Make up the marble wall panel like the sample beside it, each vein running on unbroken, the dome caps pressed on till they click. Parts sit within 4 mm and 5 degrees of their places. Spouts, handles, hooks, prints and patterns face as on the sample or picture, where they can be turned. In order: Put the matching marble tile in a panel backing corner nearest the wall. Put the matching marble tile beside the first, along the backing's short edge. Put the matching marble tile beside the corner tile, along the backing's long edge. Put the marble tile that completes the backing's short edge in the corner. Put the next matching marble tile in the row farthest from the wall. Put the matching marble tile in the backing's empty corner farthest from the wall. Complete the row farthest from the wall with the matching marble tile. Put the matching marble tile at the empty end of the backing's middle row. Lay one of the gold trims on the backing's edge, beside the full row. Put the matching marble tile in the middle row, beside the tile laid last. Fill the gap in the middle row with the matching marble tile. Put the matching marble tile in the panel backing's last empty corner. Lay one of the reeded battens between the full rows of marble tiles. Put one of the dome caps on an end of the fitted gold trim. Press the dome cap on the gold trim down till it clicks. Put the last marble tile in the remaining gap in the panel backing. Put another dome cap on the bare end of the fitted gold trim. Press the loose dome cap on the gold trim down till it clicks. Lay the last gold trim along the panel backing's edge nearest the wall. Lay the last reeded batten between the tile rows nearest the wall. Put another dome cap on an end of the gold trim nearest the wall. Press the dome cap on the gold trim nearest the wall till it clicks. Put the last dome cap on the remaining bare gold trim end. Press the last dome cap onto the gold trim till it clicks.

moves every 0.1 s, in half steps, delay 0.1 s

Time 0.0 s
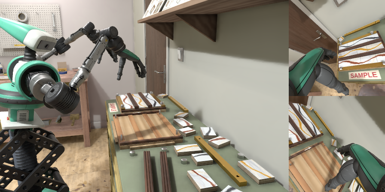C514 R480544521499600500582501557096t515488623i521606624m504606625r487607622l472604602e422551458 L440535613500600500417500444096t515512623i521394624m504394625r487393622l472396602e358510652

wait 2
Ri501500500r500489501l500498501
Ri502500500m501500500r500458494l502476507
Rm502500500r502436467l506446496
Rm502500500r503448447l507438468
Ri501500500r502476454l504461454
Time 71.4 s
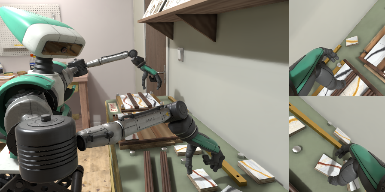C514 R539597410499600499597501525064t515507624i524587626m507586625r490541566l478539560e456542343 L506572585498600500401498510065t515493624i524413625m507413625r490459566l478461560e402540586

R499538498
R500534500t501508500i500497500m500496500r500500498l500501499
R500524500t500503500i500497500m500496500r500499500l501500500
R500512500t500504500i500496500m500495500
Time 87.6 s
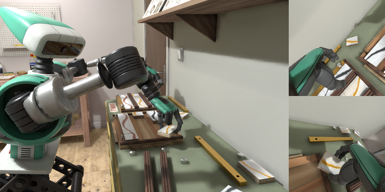C514 R520589473503600497586496449051t515514624i524579625m507580625r490542557l478541552e485517406 L506571585498600500401498510065t515493624i524413625m507413625r490459566l478461560e402539586

R452500536499432496500t501510499l500501499e495492472
R451498536501434496500e494490475
R449500537501436497500t501509499i500495499m500496499
R452504534502448499500m500497499
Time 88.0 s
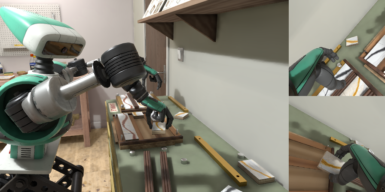C514 R510589480506600499600494496051t515514624i523579626m507580625r490543556l478542551e484515400 L506571585498600500401498510065t515493624i524413625m507413625r490459566l478461560e402539586

R460508531502470499500
R472510523500488500500
R485506511500496500500
Rt501511499i499494500m500496500
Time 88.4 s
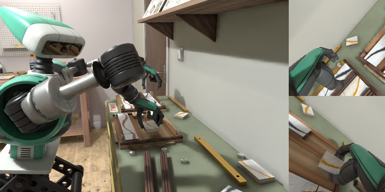C514 R501591487507600501597493521051t515514624i524579625m507580625r490543556l478542551e484516400 L506572585498600500401498510065t515493624i524413625m507413625r490459566l478461560e402540586

hold
R502498499
R502504499t501510499
R499514498499502498500
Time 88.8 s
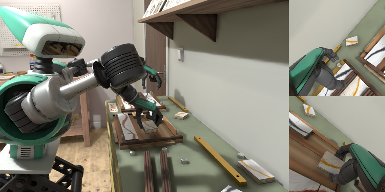C514 R501591487507600501597493522051t515514624i523580626m507580625r490543556l478542551e484516400 L506572585498600500401498510065t515493624i524413625m507413625r490459566l478461560e402539586

R499524498499504498500
R499530498t501509499i500495499e504506511
R499528498
R500522500499500498500t501508499
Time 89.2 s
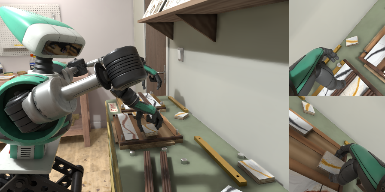C514 R501596487508600501598492520051t515514624i524579626m507580625r490543556l478542551e485517402 L506572585498600500401498510065t515493624i524413625m507413625r490459566l478461560e402540586

R499516498500500500500
R496508493
R496504493500500506500t500505500i500498500m500498500
R501504496497500511500t500501500i500501500m500501500
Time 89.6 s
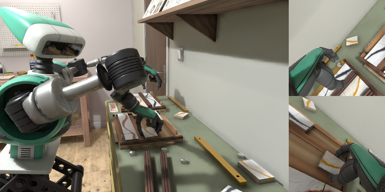C514 R500599486508600501598492520051t516513624i524579625m507580625r490543556l478542551e486519403 L506572585498600500401498510065t515493624i524413625m507413625r490459566l478461560e402540586

R503504497498500513500t500499500
R501502497498500507500t500498500i500502500m500502500
Rt500498500i500502500m500502500
Rt500497500i500503500m500503500
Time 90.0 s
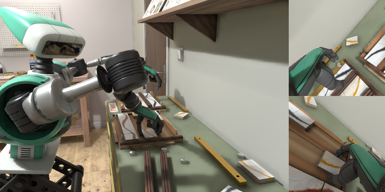C514 R500600486501600499598499520054t516512624i524581625m507581626r490543556l478542551e486520401 L506572585498600500401498510065t515493624i524413625m507413625r490459566l478461560e402540586

Rt500496500i500503500m500503500
Rr500498504l500500503
Rr500499504l501498505
R500488500t499500500r501497505l500499503
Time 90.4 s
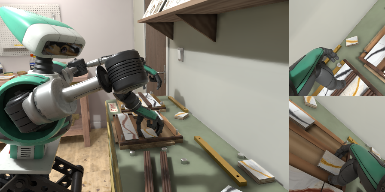C514 R500600485501600499598499520061t516509624i524584625m507585626r490542557l478542552e486520402 L506572585498600500401498510065t515493624i524413625m507413625r490459566l478461560e402540586

R500466500m499500500r500499506l501498505
R519454488t500504500i499498500m499498499r500499505l501499504
R549458468t500508500i499496500m499496499r500501502l501499503e490488453
R576474449501500502500t500501500i500499500m500499500r500500502l500500502e489496438
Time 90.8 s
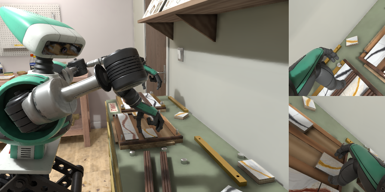C514 R502595485501600499598499520061t515509624i524584625m506585625r490540564l479539558e485518399 L506572585498600500401498510065t515493624i524413625m507413625r490459566l478461560e402540586

R590488438t500508500i500496500m500496500r500501500l500500501e490506434
R595496435t500501500i500498500m500498500r500500501e491514438
R597500434t500504500e492518448
R597500436t501512498i500493499m500494499r500500498l500500498e493518456
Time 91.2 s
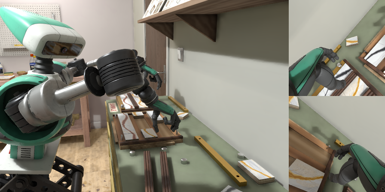C514 R519591473500600499598500520050t515516624i524580625m506581625r490541565l479539559e483519386 L506572585498600500401498510065t515493624i524413625m507413625r490459566l478461560e402540586

R597500436500500500500t500502500i500496500m500496500r500500501l501500500e494522460
R597498434t500502500i500495500m500496500r500500501l500500501e494518468
R597500434t499498501i500501501m500500501l500500501
R594502437t500509499i500496500m500497500r500500499l500500499
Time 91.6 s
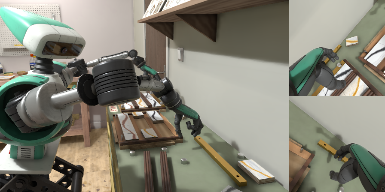C514 R539592460499600499598501520040t516520624i523576625m506576625r490540566l479539559e482523378 L506572585498600500401498510065t515493624i524413625m507413625r490459566l478461560e402540586

R590504440500500500500t500502500m500496500r500499500l501500500
R574512450t500501500i500499500m500499500r500499500
R550522466t500505499i500497499m500497499r500500499l500500499
R526524482t500499500i500499500m500499500r500501500l500500501
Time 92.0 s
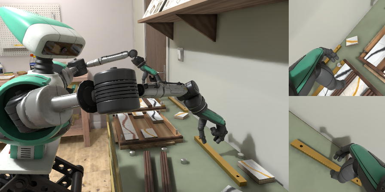C514 R558593448498600499598502521034t515524624i523572625m506573625r490540566l479539559e483528376 L506572585498600500401498510065t515493624i524413625m507413625r490459566l478461560e402540586

Rt500502500l499500500
Rt500505499i500497500m500497500r500501498l500500499
Rt500497501i500500501m500499501r500500501l501500500
Rr500500501l501500501
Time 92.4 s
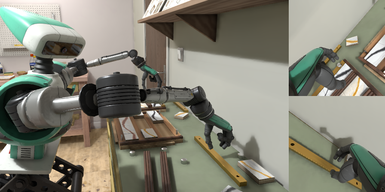C514 R561596446499600499598501521030t515526624i523571625m506572625r490541565l478539559e483530376 L506572585498600500401498510065t515493624i524413625m507413625r490459566l478461560e402540586

R500508500i500501500l500500501e502494506
R500524500
R499534503499500498500t500503499i500497499m500498499
R499536503t500508499i500496500m500496499r500500498l500500499
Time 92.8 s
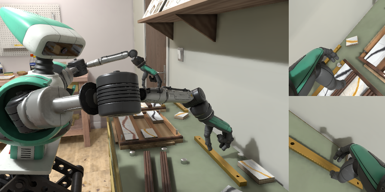C514 R561598446499600499598501520033t515523625i523571625m506571626r490541566l479539560e483529377 L506572585498600500401498510065t515493624i524413625m507413625r490459566l478461560e402540586

R498528501t500506500m500495500r500499500l501500500
R500516500i500496500m500496500
R500506500t500503500i500496500m500496500r500500501
Rt500498500i500496500m500496500
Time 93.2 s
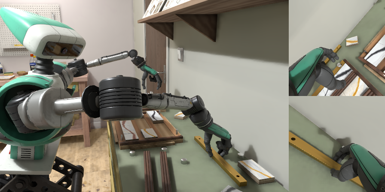C514 R561604446500600499598500521023t515528624i523567625m506567625r490540566l479539559e484532378 L506572585498600500401498510065t515493624i524413625m507413625r490459566l478461560e402540586

Rt500507498i500498499m500497499r500501499
Rt502518494i499493498m500493497r500500497l500500498
R500488500t503529489i498489496m500489495
R500468500t503526490r500500497l500500497
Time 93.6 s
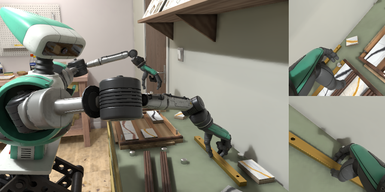C514 R561604446500600499598500521020t515529624i524564625m506564625r490540565l479539559e484532378 L506572585498600500401498510065t515493624i524413625m507413625r490459566l478461560e402540586

R497442503t502525491i498488496m499488495r500500497
R489420505t502524491l501500498e489468491
R472418517t502523492m499489495r500500497l501501498e486460496
R449430533t502522493i499489497m500489496r500500497l501501498
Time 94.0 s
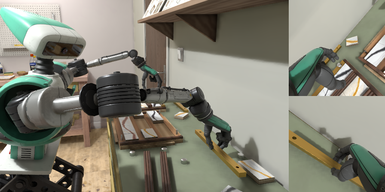C514 R560595446500600499598500521018t515531624i523565625m506564625r490540562l479539556e483528376 L506572585498600500401498510065t515493624i524413625m507413625r490459566l478461560e402540586

R427458548t502521493m500490496l500500498
R415478558t502520493i499490497r500501497l500500498
R408494562t501519494i499490497l500500498
R406498563t501518494i499491497m500491496e500478521
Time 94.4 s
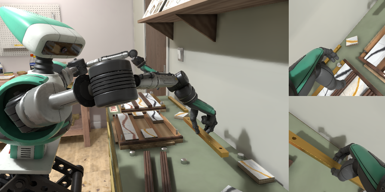C514 R547584455500600499598500520019t515531624i523565625m506565625r491540559l479540554e481522376 L506572585498600500401498510065t515493624i524413625m507413625r490459566l478461560e402540586

R406498561501498502500t501517494r499501499l500501499e500474527
R408498560t501517495m500492497r499501499l500501499
R406500563
R406500563t501518494r500501499l500501499
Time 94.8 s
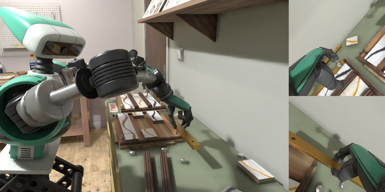C514 R527584468500600499598500521019t515531624i523565625m506564625r490542557l479541552e481517381 L506572585498600500401498510065t515493624i524413625m507413625r490459566l478461560e402540586

R406498563e505478555
R408498562e503476562
R408498562500498500500e502480566
R406500561e499482571
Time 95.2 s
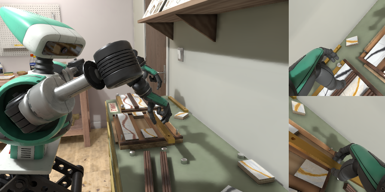C514 R508584481500600499598500521019t515531624i523564625m506565625r490542556l478542551e482513392 L506572585498600500401498510065t515493624i524413625m507413625r490459566l478461560e402540586

R406500561e495484579
R406498561e493488580
R408498560e488490583
R408498562e483490585
